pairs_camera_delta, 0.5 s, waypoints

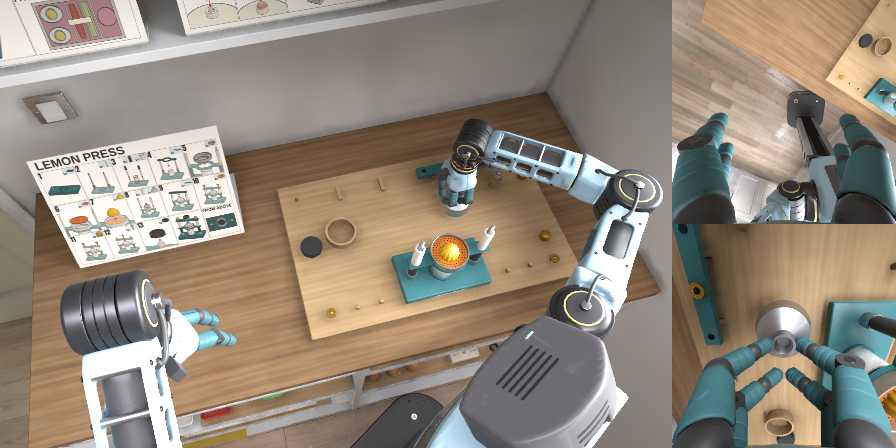R 280 -71 1226, 0 45 89, 24 86 -44, 20, tips 18 -18 131, 19 18 131, -19 9 129, -19 -9 129. L -202 181 650, 0 46 89, 72 -61 32, 112, tips 19 66 131, 19 -66 131, -19 -66 131, -19 66 131. Base. Camera 2047, 0 -46 -89

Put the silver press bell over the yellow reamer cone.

R: position x=-28 y=+57 z=-149 rotation rx=-0.5 ry=-0.3 rz=-0.1 grip=-16 thumb thumb_x=+0 thumb_y=+8 thumb_z=-2 index index_x=+0 index_y=-13 index_z=-5 middle middle_x=+0 middle_y=-5 middle_z=-3 ring ring_x=+0 ring_y=+5 ring_z=-2 | L: position x=+0 y=+0 z=+0 rotation rx=+0.1 ry=+0.0 rz=+0.0 | base forward=+0 left=+0 turn_left=+0.0
